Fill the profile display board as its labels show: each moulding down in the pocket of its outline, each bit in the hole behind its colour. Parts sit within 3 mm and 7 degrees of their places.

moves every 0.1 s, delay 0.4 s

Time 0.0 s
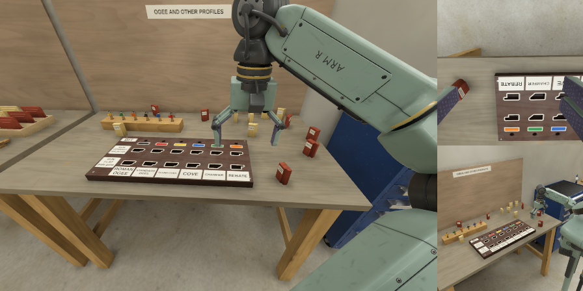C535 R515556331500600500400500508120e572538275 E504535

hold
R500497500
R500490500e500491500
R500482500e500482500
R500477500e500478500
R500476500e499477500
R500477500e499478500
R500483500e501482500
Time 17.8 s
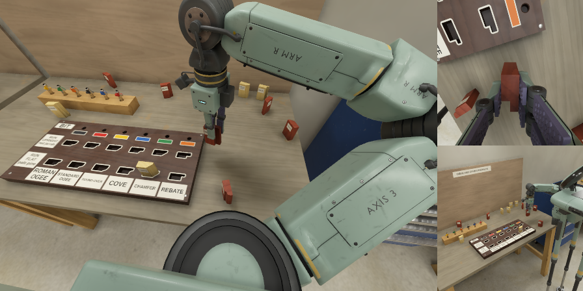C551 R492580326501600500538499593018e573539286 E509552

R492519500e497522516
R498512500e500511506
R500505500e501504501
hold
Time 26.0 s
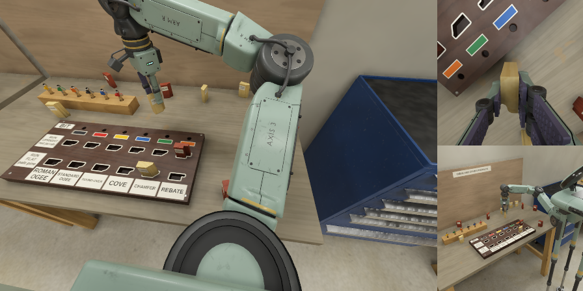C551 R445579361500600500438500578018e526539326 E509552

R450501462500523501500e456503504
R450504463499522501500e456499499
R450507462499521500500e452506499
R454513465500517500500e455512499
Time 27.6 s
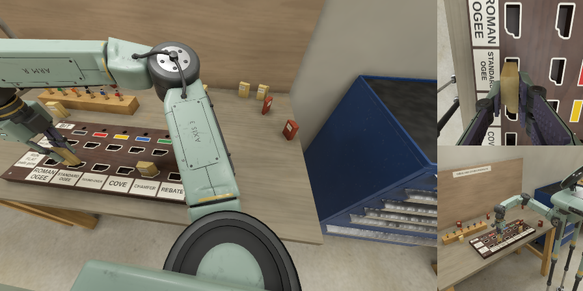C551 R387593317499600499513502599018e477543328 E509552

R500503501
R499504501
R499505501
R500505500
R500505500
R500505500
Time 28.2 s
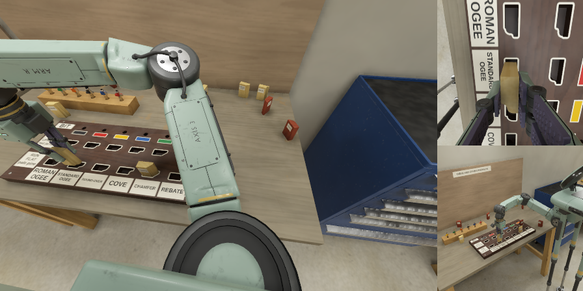C551 R387594318499600499514502599018e477543328 E509552

R500505500
R500505500
R501505500
R500505500
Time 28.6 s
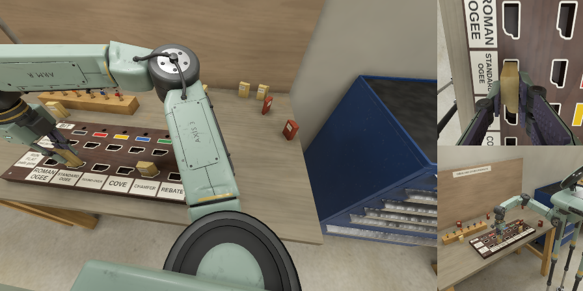C551 R387596318499600499514502599018e477544329 E509552

R500505500
R500505500
R500505500
R500504500
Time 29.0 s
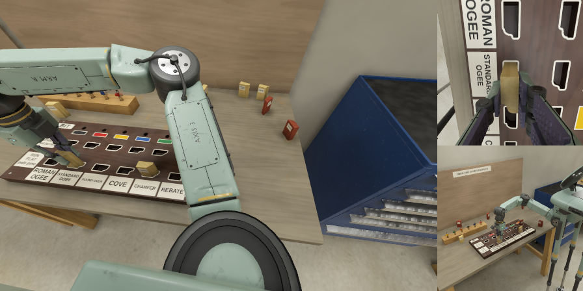C551 R387598318499600499514501599018e477545329 E509552

R500502500
hold
hold
R500501500500500500510
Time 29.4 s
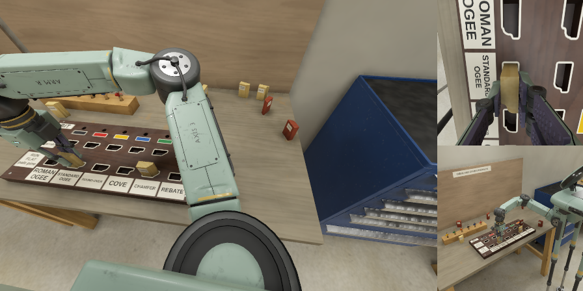C551 R387601318499600499514501599018e477546330 E509552

R500501500500500500509
hold
hold
hold
hold
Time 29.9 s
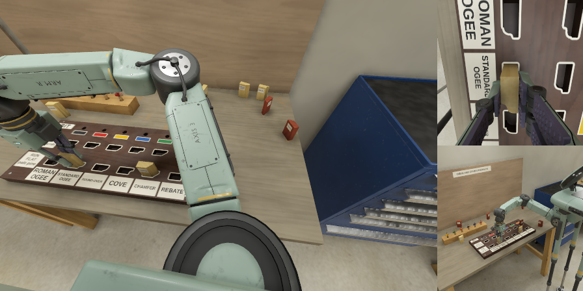C551 R387601318499600499514501599019e477546330 E509552

R500492500500500500506
R500479500
R501469500
R501467501
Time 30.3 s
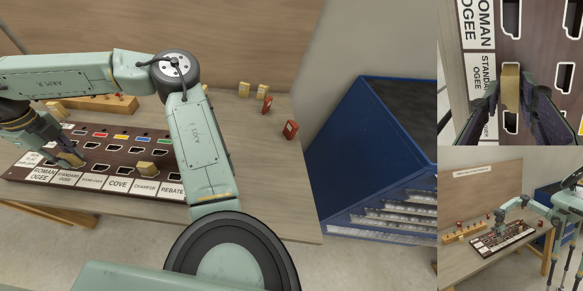C551 R387601318499600499514501599027e477547330 E509552

R508474508500502500500
R520488519500504500500
R533497532500510500500
R542500541500518500500
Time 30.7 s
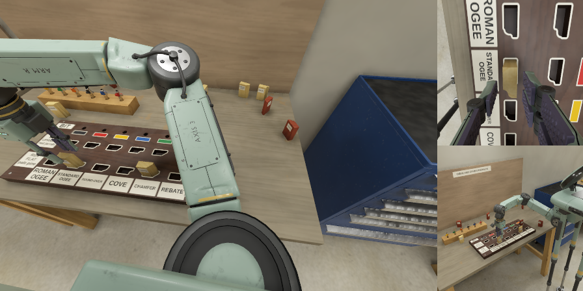C551 R387592318499600499514501599033e477543328 E509552

R546500545500524499500
R547500546499527499500
R548501547500529499500
R548500547500530499500
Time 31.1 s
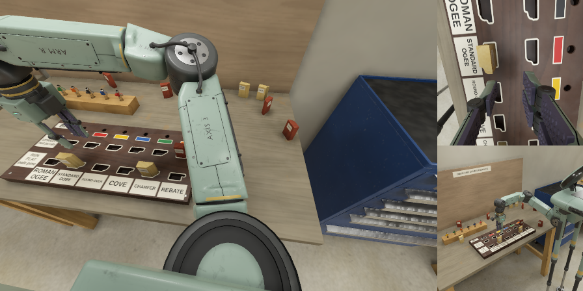C551 R398587328498600499525501597033e485540329 E509552

R548500547500530499500
R547500546500529499500
R547500546501529499500
R548500547501529499500
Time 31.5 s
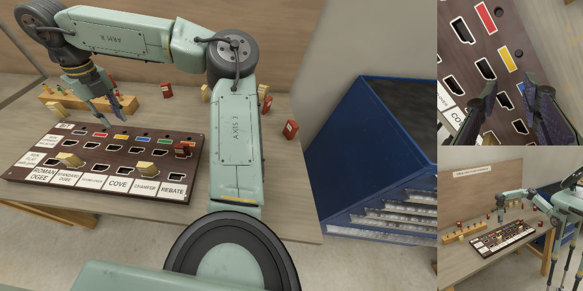C551 R419587348499600499562501578033e505539330 E509552

R548500546500529500500
R548500547500530500500
R548501547501530499500
R547501547501529499500
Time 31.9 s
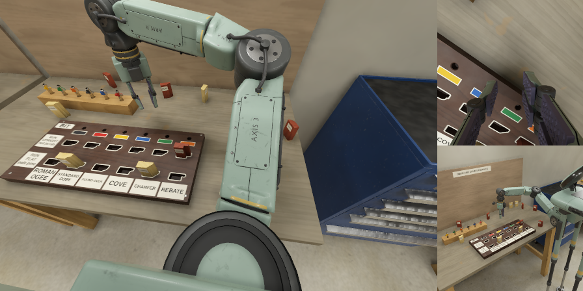C551 R440587369499600499590501543033e518538328 E509552

R547503546501527499500
R546506545501523499500
R539509539501516499500
R528514529501509500500
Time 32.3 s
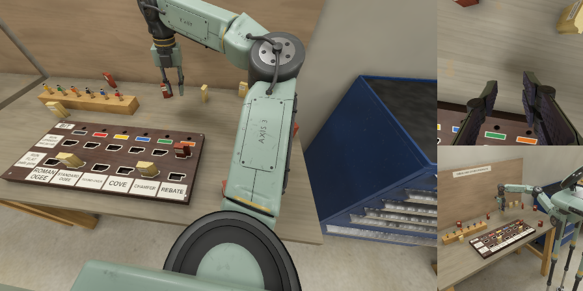C551 R461587389499600499600501500033e525539326 E509552

R515513516
R506506506501500499500
hold
R499499500
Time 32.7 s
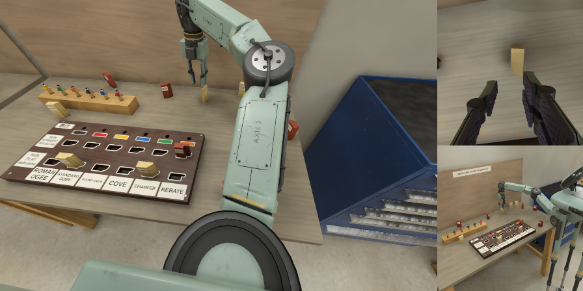C551 R480590407500600499595500469033e523543329 E509552

hold
R499505500
R499513500
R500519501
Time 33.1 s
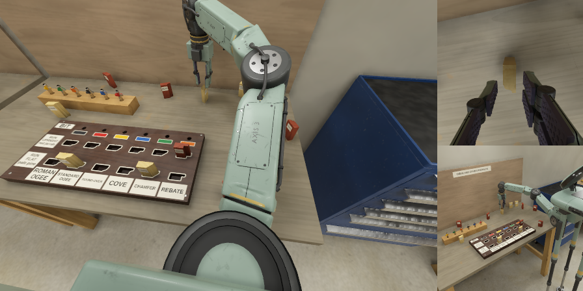C551 R483592410500600500595500468033e523545330 E509552

R500521501
R500519500
R500514500
R500509500500500500467
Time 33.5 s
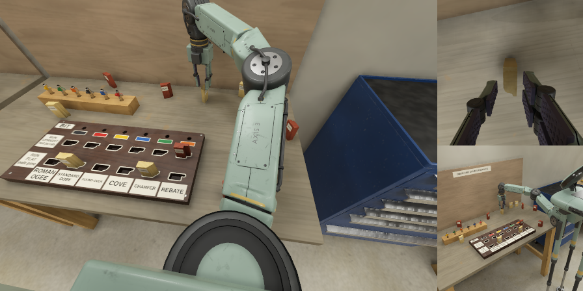C551 R483596410500600500595500468033e524546330 E509552

hold
R500502500
hold
hold
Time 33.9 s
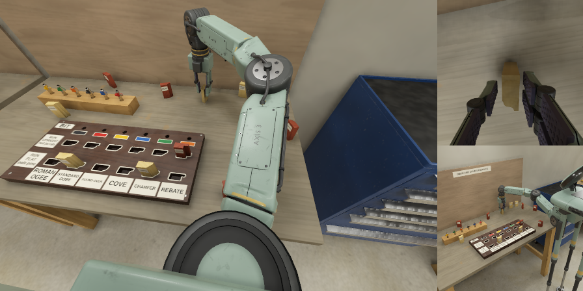C551 R482603410500600500595500468033e525549330 E509552

hold
hold
hold
R499487499500499500500
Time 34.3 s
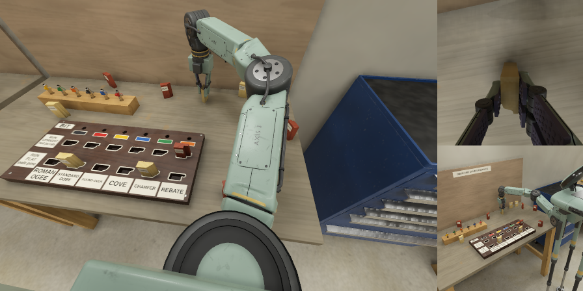C551 R482604410500600500595500468018e526550331 E509552

R496472496500498500500
R487462489500495500500
R477460482500490500500
R465464474500484500500
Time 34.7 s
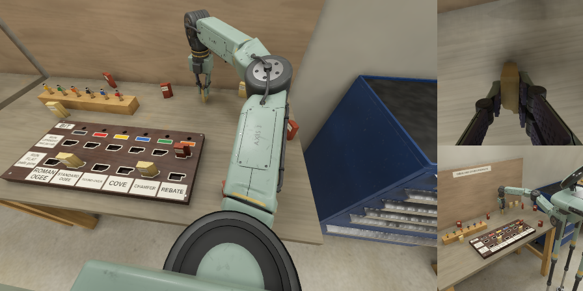C551 R482604410500600500595500468018e526550331 E509552

R458473468500481500500
R454483464499479500500
R451490461499477500500
R449496461499477501500
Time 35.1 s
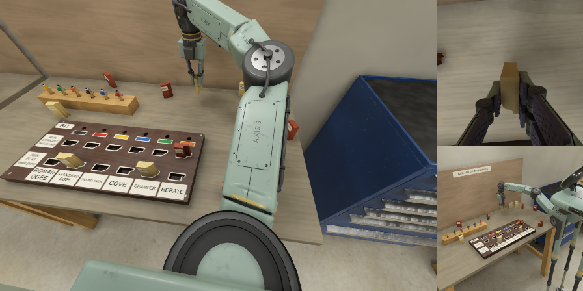C551 R475587404500600501598500480018e523543329 E509552

R449498461499477501500
R449499460499476501500
R449500460500477500500
R449500461500477500500
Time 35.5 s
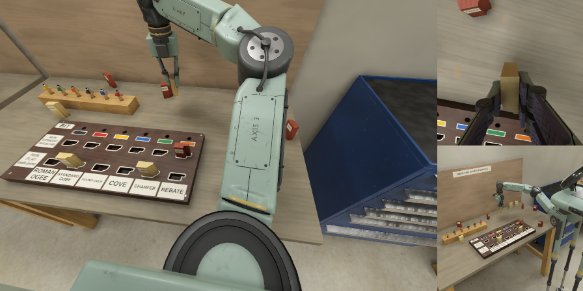C551 R454580388500600501599500513018e519537327 E509552

R449500460500477501500
R450500461499477501500
R450500461499477501500
R449500460500477501500
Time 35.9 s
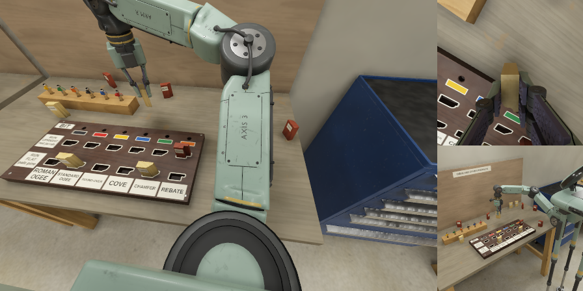C551 R431580370500600500588500547018e511536328 E509552

R449500460501477500500
R448500460500477500500
R449500462500478501500
R450500461500478502500
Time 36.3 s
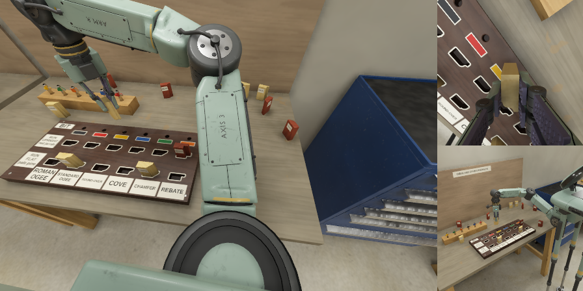C551 R409580353499600499567501574018e497537329 E509552

R451502461500478501500
R455511465500483501500
R463521472500489501500
R476527482500494501500
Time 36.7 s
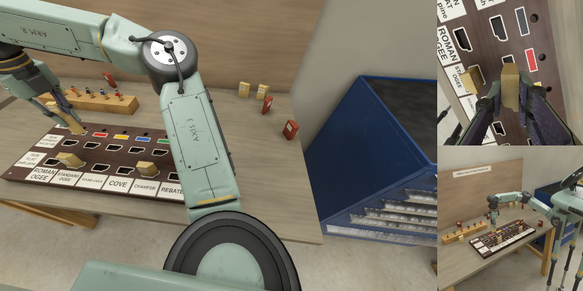C551 R386580336499600499537501593018e477538326 E509552

R489528492
R497521498500499501500
R500512500
R500504500500500500500
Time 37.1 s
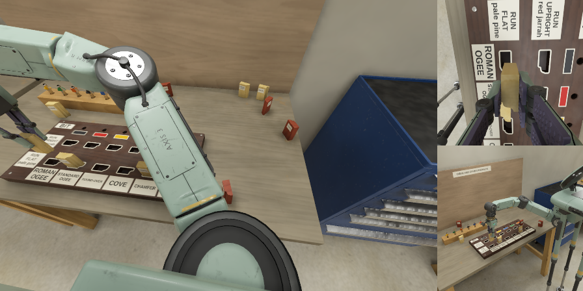C551 R368586322499600499515501599018e459542320 E509552

hold
hold
hold
R501501500500500501500
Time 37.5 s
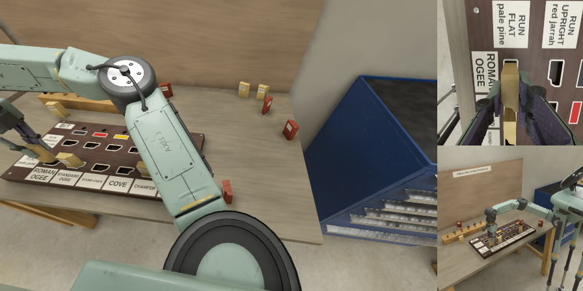C551 R366594321498600499513501599018e457546321 E509552

R501503500501500502500
R501504501501500503500
R501505500
R501506500
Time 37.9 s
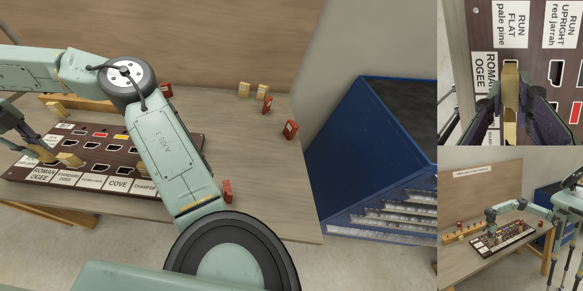C551 R366594321498600499513501599018e457546321 E509552

R500506500
R500505501
R500505500
R500505500
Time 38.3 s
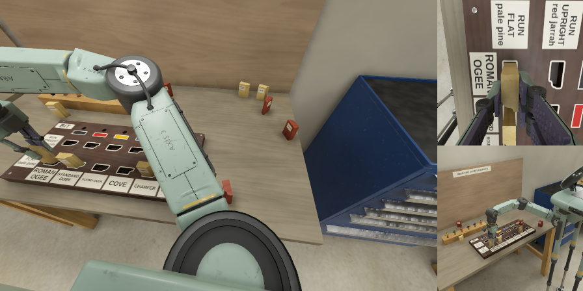C551 R367596321495600500513501599018e459546322 E509552

R500505500
R500506500
R500506500
R500504500
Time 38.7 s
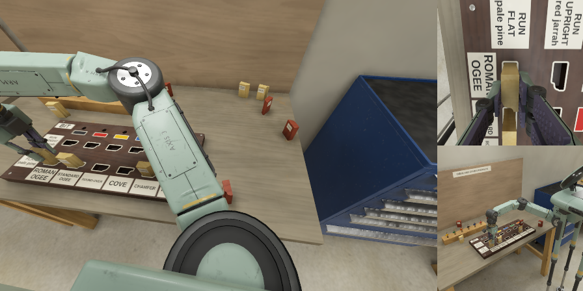C551 R367599321495600500513501599018e460548323 E509552

R500502500
hold
hold
R500501500500500500510
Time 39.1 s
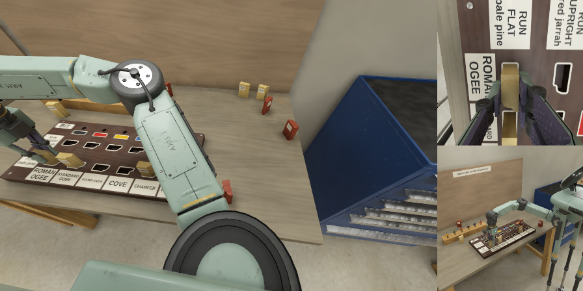C551 R367601321495600500513501599018e460549323 E509552

R500501500500500500509
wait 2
R500492500500500500507
R500479500
R501470500
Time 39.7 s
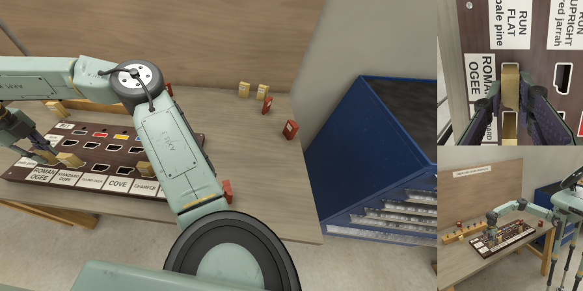C551 R367601321495600500513500599023e460549323 E509552

R501468501
R509476505
R523488514
R538497523500501500500
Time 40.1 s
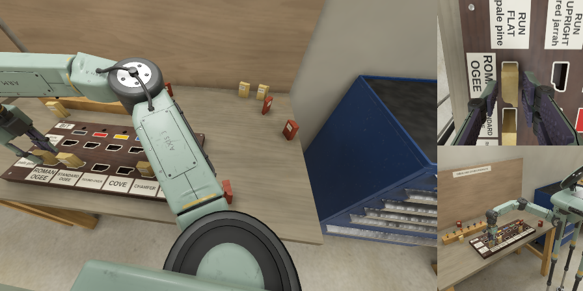C551 R367597321495600500513501599034e460547323 E509552

R550500530500503500500
R555500532500503499500
R556500533500504499500
R556500533501504499500
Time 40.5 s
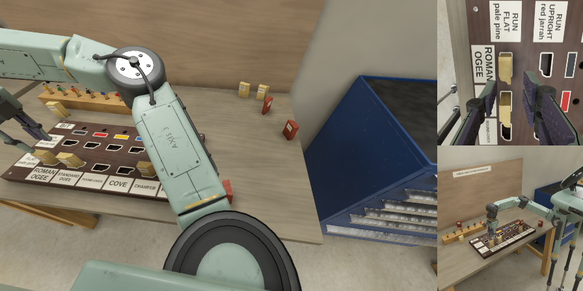C551 R372587324495600500513500599034e464542323 E509552

R558500534501505499500
R557500534500505499500
R557500534500504499500
R556501533500504499500
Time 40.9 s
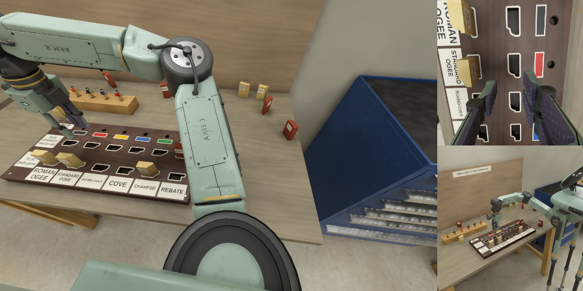C551 R394587337495600501518500598034e486541330 E509552

R555500533501505499500
R556500534501505499500
R556500533501504500500
R557500533501504500500
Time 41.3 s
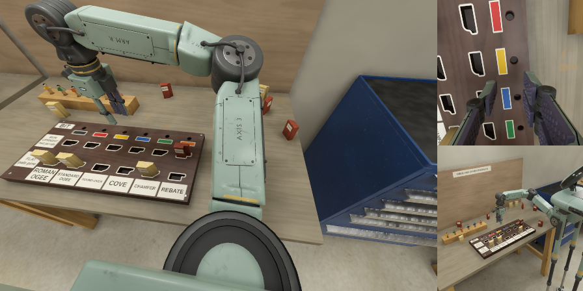C551 R420587352495600503525499597034e510541331 E509552

R555500533501504499500
R555500533501505499500
R556500533500505500500
R555500533500504500500
